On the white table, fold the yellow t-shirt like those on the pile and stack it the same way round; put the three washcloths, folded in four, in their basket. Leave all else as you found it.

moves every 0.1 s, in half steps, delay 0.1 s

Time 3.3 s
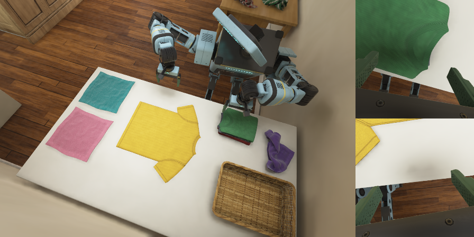C562 R491705424499600499402500521110e473659499 L587710379500600500402500520110e663667387

hold
E509496
E533486
E566473
E599459
E622450
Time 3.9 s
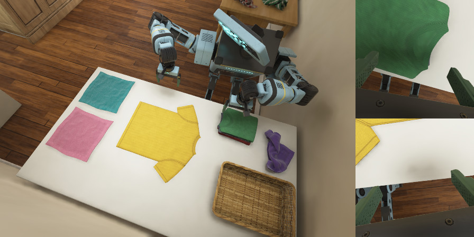C562 R491705424499600499402500521110e473659499 L587710379500600500402500520110e663667387

E631446
E623449
E601458
E566472
hold
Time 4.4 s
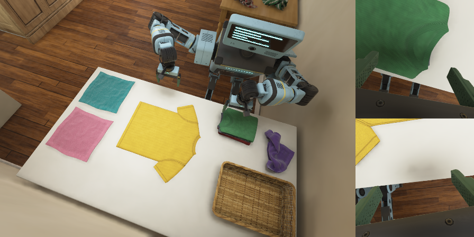C562 R491705424499600499402500521110e473659499 L587710379500600500402500520110e663667387

hold
hold
hold
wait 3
E512502
E538505
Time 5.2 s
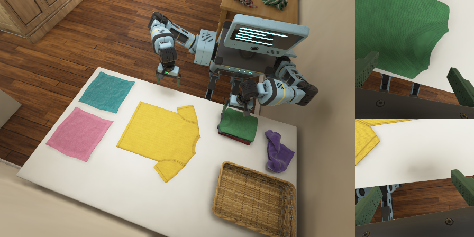C562 R491705424499600499402500521110e473659499 L587710379500600500402500520110e663667387

E572510
E602514
E619516
E619516
E601513
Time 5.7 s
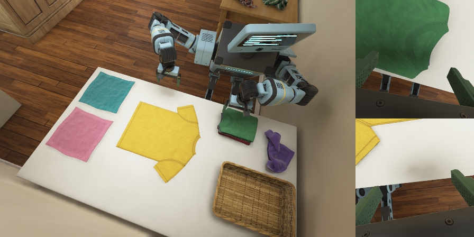C562 R491705424499600499402500521110e473659499 L587710379500600500402500520110e663667387

E567509
hold
hold
hold
hold
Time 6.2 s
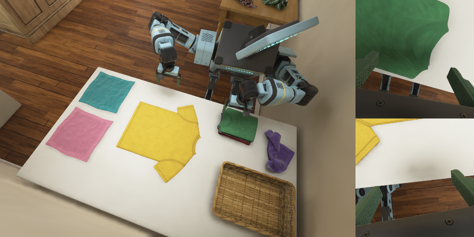C562 R491705424499600499402500521110e473659499 L587710379500600500402500520110e663667387

hold
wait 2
E488506
E462519
E429536
E402549
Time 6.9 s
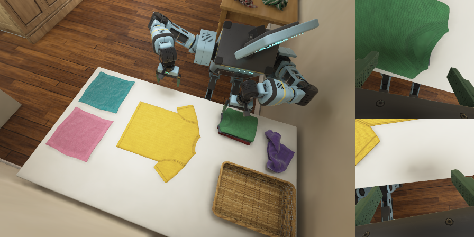C562 R491705424499600499402500521110e473659499 L587710379500600500402500520110e663667387

E393553
E404548
E433533
hold
hold
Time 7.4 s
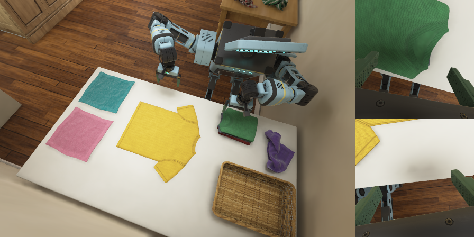C562 R491705424499600499402500521110e473659499 L587710379500600500402500520110e663667387

hold
hold
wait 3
E489496
E464486
E430473
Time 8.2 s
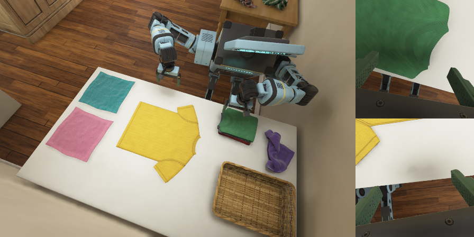C562 R491705424499600499402500521110e473659499 L587710379500600500402500520110e663667387

E398460
E376452
E368449
E376452
E399461
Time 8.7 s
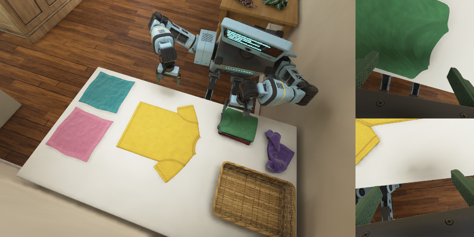C562 R491705424499600499402500521110e473659499 L587710379500600500402500520110e663667387

E434474
hold
hold
hold
hold
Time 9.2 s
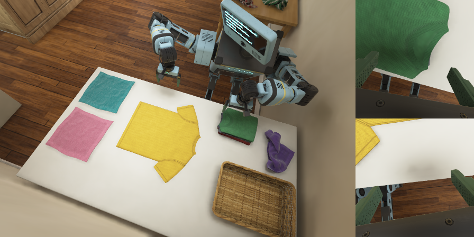C562 R491705424499600499402500521110e473659499 L587710379500600500402500520110e663667387

hold
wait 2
E503512
E508538
E515571
E521601
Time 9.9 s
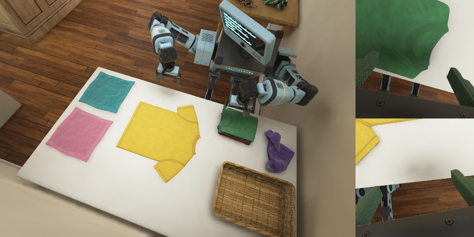C562 R491705424499600499402500521110e473659499 L587710379500600500402500520110e663667387

E525615
E524612
E520591
E512557
hold
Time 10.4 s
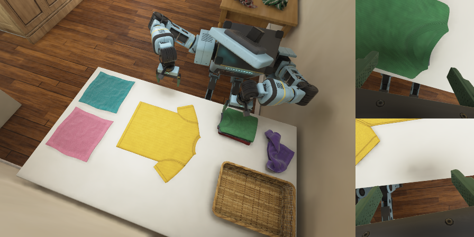C562 R491705424499600499402500521110e473659499 L587710379500600500402500520110e663667387

hold
hold
hold
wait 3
R500492500e501492501 L500492500e497508497
R500480500e503478503 L500478500e494510494
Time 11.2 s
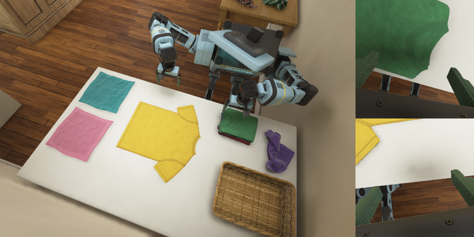C562 R491705424499600499402500521110e473659499 L587710379500600500402500520110e663667387

R501466501e504462504 L501466501e493504496
R501456501e506454506 L501456501e493494499
R500452500e507452504 L500452500499500501500e490488502
R500456500e506456503 L499456499e492484503
R500462500e504460504 L500464500e492480503
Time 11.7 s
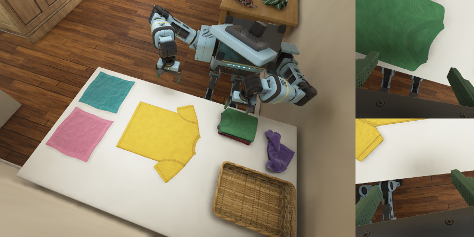C562 R491695424499600499402500521110e475649500 L587700379500600500402500520110e661667387

R500468500e502462504 L500468500e493480504
R500462500e503458503 L500460500e493476504
R500460500499500501500e504456504 L500460500e493474504
R500460500e504458504 L500462500e493476504
R500462500500500500500e504458501 L500462500e493476504
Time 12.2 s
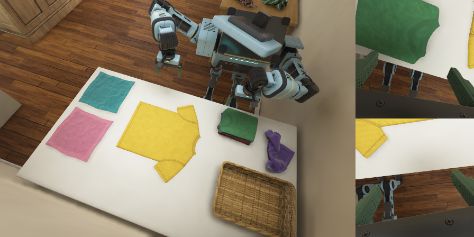C562 R491684424499600499402499521110e476637501 L587689379500600499402500520110e659661388

R500462500e504458501 L500460500e493474504
R500464500e503460503 L500464500e493476504
R500462500e503460500 L500464500e492476506
R500462500e503458500 L500464500e492478506
R500464500e503456500 L500464500e492478506
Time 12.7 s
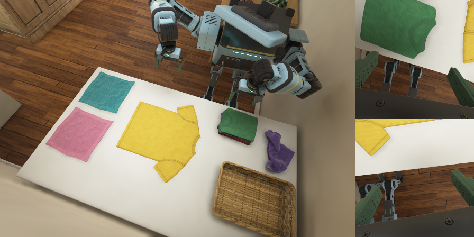C562 R491673424499600498402499521110e477626501 L587679379500600499402500520110e657654389

R500470497e503456500 L500470497e493478507
R500482497501500499500e501466499 L499482499501500499500e496482504
L500498500
hold
hold
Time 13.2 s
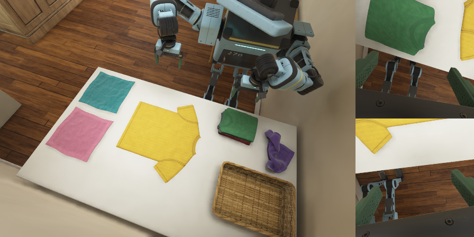C562 R491667424500600499402500521110e477617501 L587673379500600500402500520110e656649390

hold
hold
E503497
R500500500 E521484
E552461
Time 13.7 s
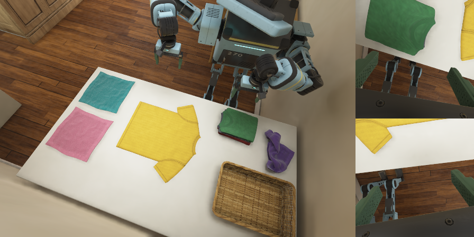C562 R491667424500600499402500521110e477617501 L587673379500600500402500520110e656650390

E584437
E604422
E606421
E587436
E554460
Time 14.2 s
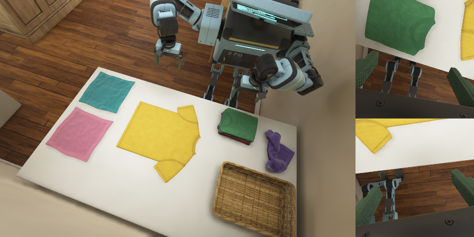C562 R491667424500600499402500521110e477617501 L587673379500600500402500520110e656650390

hold
hold
hold
hold
hold
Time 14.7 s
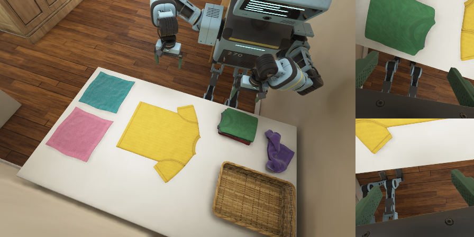C562 R491667424500600499402500521110e477617501 L587673379500600500402500520110e656650390

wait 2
B501498500
B502495499
B503492499
B504489499
B505485498
B506482498
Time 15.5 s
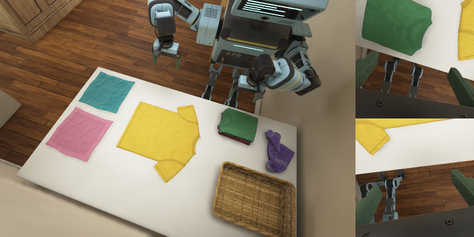C562 R487667424499600499402500521110e474617500 L584673378500600500402500520110e652650390

B507479498
B509477497
B510474496
B510472496
B511470497
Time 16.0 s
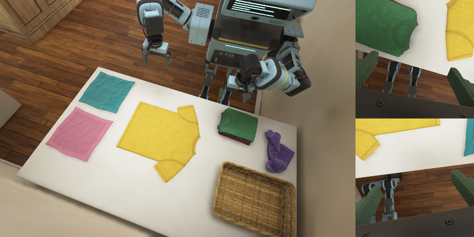C562 R474667423499600499403500522110e462617500 L570673377500600500402500521110e639650388

B512468496
B512466496
B512465496
B513464496
B514462495
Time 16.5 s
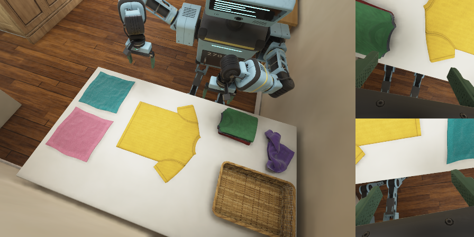C562 R454667423500600499403500524110e443617500 L549673375500600500403500523110e618650385

B514461495
B514461495
B514461495
B514461495
B514461495
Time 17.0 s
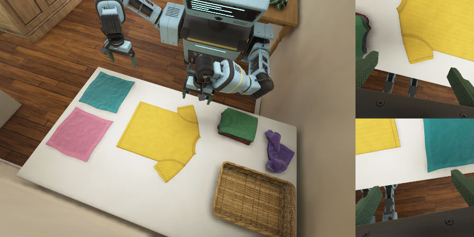C562 R430667423500600499403500526110e421617500 L525673374500600500403500525110e594650382

B514462496
B513463496
B513464495
B512466495
B512467496
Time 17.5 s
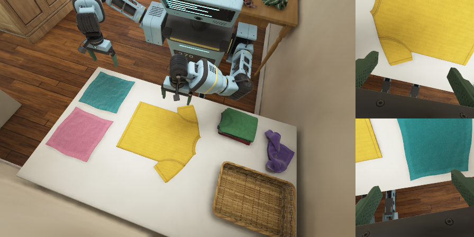C562 R407667423500600499404500527110e399617501 L501673372500600500404500526110e570650379

B511469497
B510471497
B510474497
B509476497
B508479497
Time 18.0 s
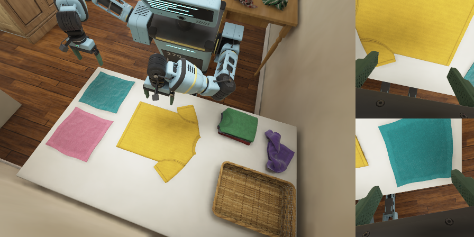C562 R388667424500600499404500529110e381617502 L481673372500600500404500528110e551650378

B506482497
B505485498
B505487499
B504490499
L499500498 B502494499
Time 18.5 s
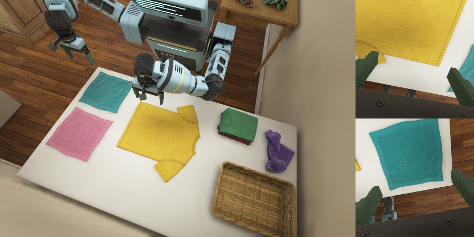C562 R377667425499600499404500529110e370617502 L470673371500600500404500528110e539650377

hold
hold
hold
hold
hold
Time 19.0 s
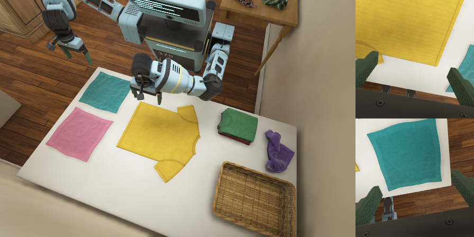C562 R377667425499600499404500530110e370617502 L469673371500600500404500529110e538650377

hold
hold
L510508505500508500497e513498496
L517516509500514500494e529492493
L522520512500518500500e538488493
